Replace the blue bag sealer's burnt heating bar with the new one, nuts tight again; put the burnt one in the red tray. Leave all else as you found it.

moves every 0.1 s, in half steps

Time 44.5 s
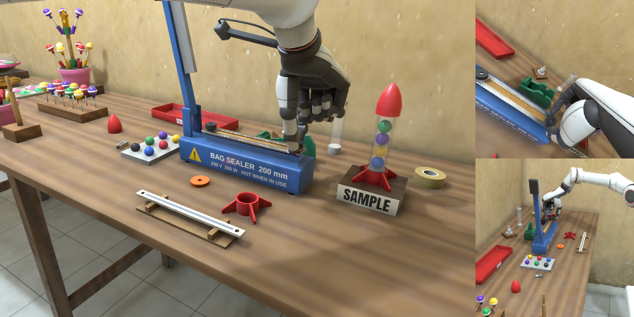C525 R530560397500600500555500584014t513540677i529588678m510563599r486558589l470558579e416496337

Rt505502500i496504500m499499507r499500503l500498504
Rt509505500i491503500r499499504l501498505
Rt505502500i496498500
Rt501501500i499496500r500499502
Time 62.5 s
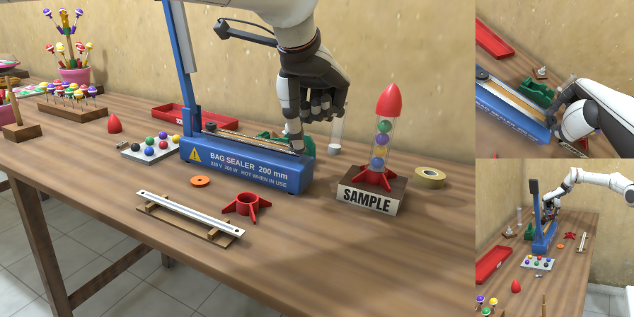C525 R529560397500600500555500584003t508547677i533581678m509563600r486557590l470558580e416496337

Rt498497500i503504500
Rt500496500i499504500
Rt506495500i494505500
Rt511494500i489505500
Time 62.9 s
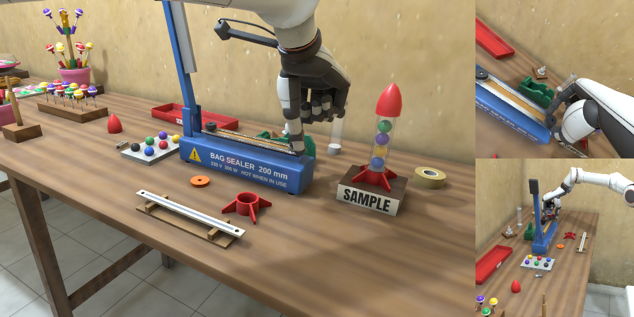C525 R530560397500600500555500584011t508543677i534586678m509563600r486557590l470558580e416496337

Rt513496500i489504500
Rt509501499i493498499
Rt505510498i498489497
Rt502518497i501482496
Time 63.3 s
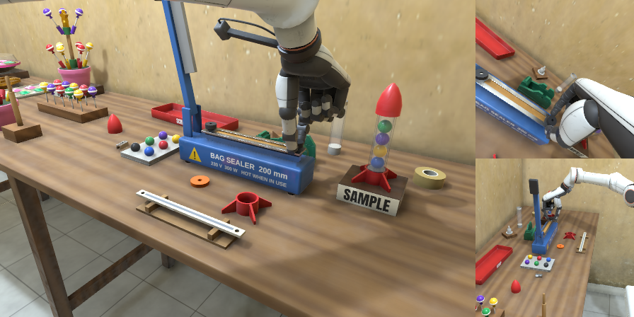C525 R530560397500600500555500584012t521541676i523587678m509563600r486557590l470558580e416496337

Rt498519496i502481495
hold
hold
hold
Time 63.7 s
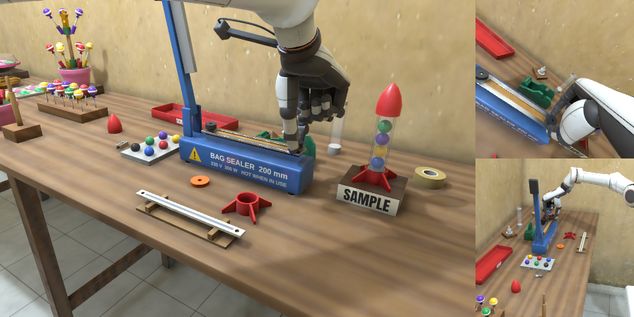C525 R529560397500600500555500584009t518543677i523585678m509563600r486557590l470558580e416496337

Rt500518495i503483494
hold
hold
Rt500518495i503483494
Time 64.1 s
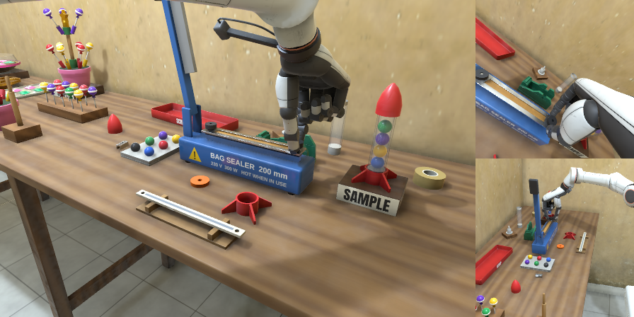C525 R529560397500600500555500584009t517543677i524584678m509563601r486557590l470558580e416496337

hold
Rt504517496i502484495
Rt504511498i501490497
Rt502501499i501500499
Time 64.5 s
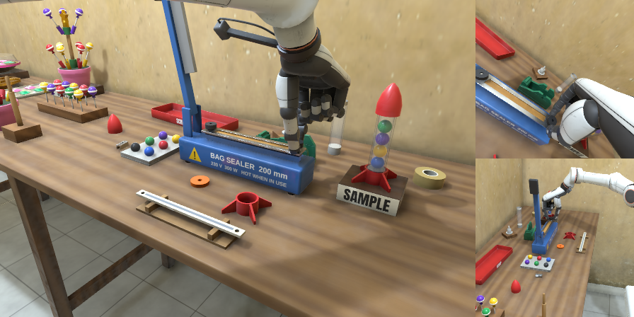C525 R530560397500600500555500584009t517543677i525585678m509563601r486557590l470558580e416496337

Rt499496500i501505500
Rt499496500i500504500
Rt501497500i499503500
Rt502498500i497501500
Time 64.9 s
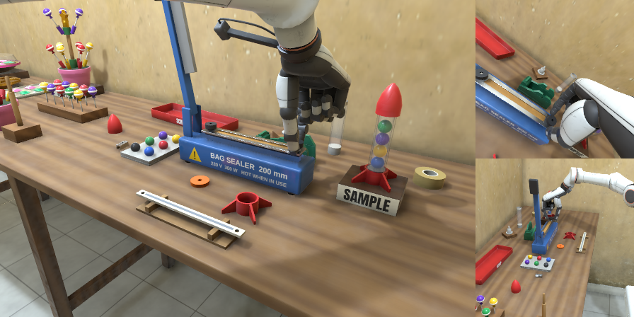C525 R530560397500600500555500584015t517539677i525589678m509563601r486557590l470558580e416496337

Rt504499500i497501500
Rt500501500i500501500
Rt501502500i499502500m500500503r500500502l500499501
Rt501502500i498502500r500500503l500499502
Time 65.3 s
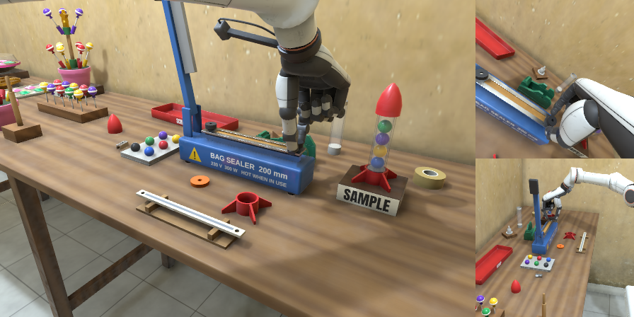C525 R530560397500600500555500584016t519540677i523591678m509563602r486557591l469557581e416496337

Rt502501500i498502500m500500503r500500503l500500502
R498496499500502500500t501495500i498506500m500499502r500500503l500500502
Rt501495500m500499502l500499502
Rr500500501
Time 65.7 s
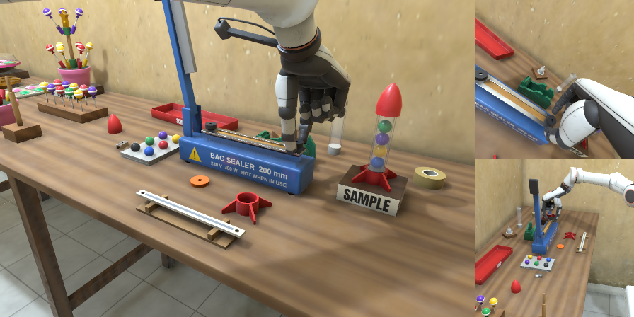C525 R530560397500600500556500583022t521536677i521596678m509562605r486557594l469556584e416496337

Ri500502500l501499501
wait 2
Rt500502500i500499500
Rt500506500i500495500
hold
Rt500505500i500495500
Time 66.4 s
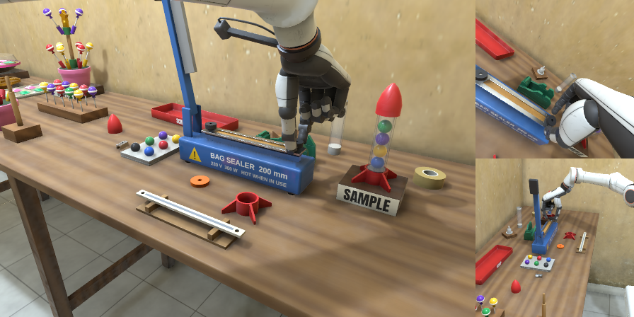C525 R530560397500600500556500583016t521540677i522594678m509562605r486557594l470556584e416496337

Rt500505500i500495500
Rt500500499i500495500
Rt500499500i500494500
Ri500494500
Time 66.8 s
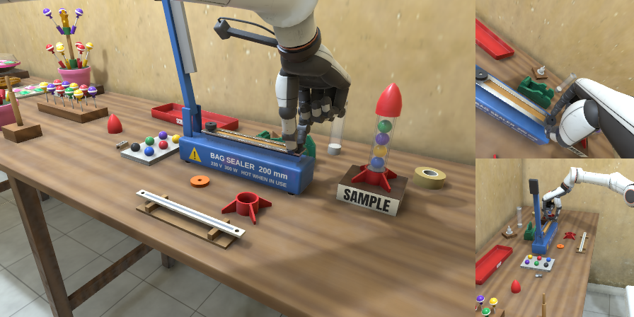C525 R530560397500600500556500583013t521541677i522588678m509562605r486557594l470556584e416496337

Ri500494500
Rt500503499i500497499
R496498498t501508498i501495498m500500498r500500497l500500499
Rt501511497i501492496m500500495r500500496l501500496
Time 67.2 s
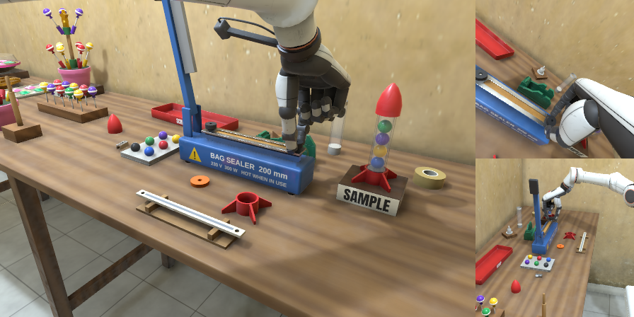C525 R530560397500600500556500583011t521541677i522585678m509562605r486557594l470556584e416496337

Rt501511498i502491497r500500496
Ri501490497m500500495r500500496l501501496
Rm500500496r500500496l501501496
Rm500500496r500500496
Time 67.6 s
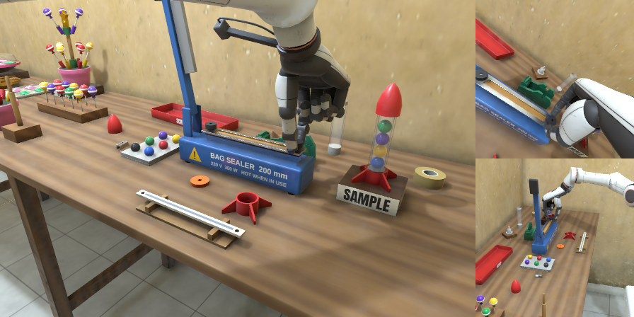C525 R529560397500600500556500583010t521542677i522585678m509562599r486557588l470557579e416496337

Rm500500496r500501496l500501497
Rm500500496r499501496l500501497
R498494499m500500496r499501496l500501497
R498490499m500500496r499501496l500501497
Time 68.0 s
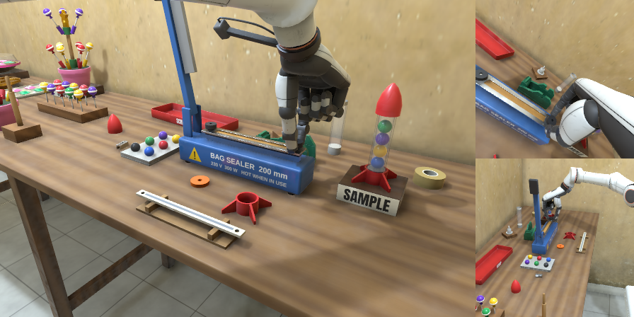C525 R529560397500600500556500583010t521542677i522585678m509563594r486557583l470558575e416496337

R498488499m500500496
R498488499
R496490498m500501497r500502499l500501499
R496490498
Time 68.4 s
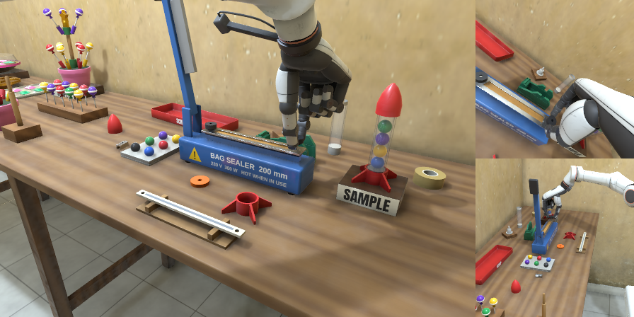C525 R529558397500600500556500583011t521542677i522585678m509563590r486558581l469559573e416496337

R498490499
Rr499502499
hold
hold
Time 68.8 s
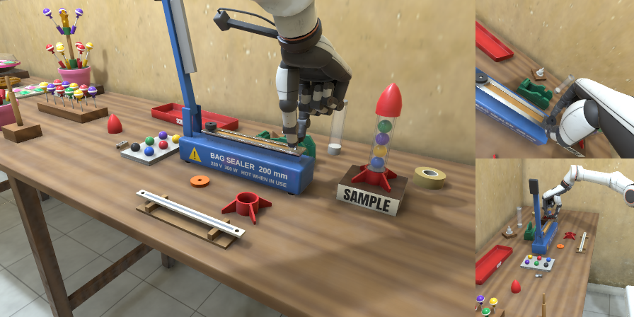C525 R530557397500600500556500583011t521542677i522585678m509564589r485561580l469560572e416496337

R498494499
R496482498
R488470497
R465468489
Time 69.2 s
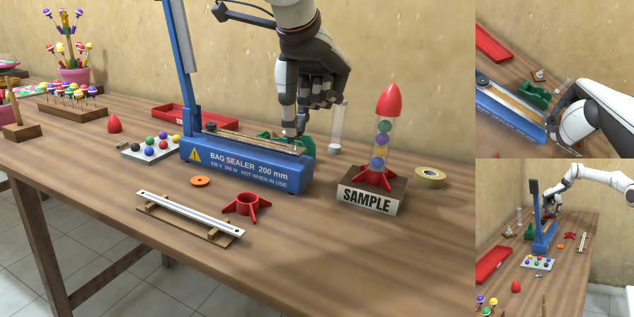C525 R528553397500600500556500583011t521542677i522585678m509564589r485561579l469560572e415495337

R441476480
R420486473
R409494473
R405502471
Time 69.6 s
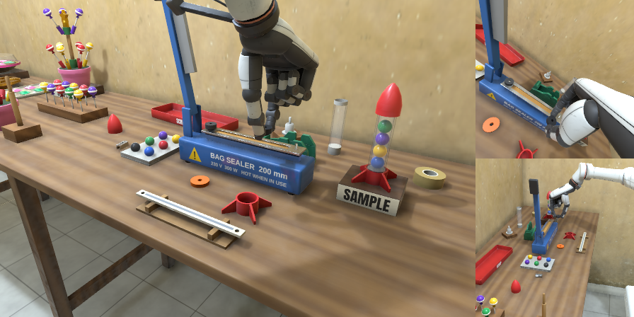C525 R511551391501600501556499583011t521542677i522585678m509564589r485561579l469560572e399486332

R410510471499498502500
R420528473
R435542480
R452554485
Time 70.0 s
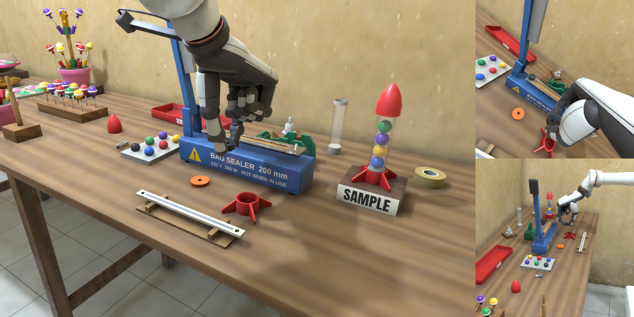C525 R495558386501600501555499583011t521542677i522585678m509564589r485561579l469560572e383482327

R465558489
R476560494
R485556495
R491554496
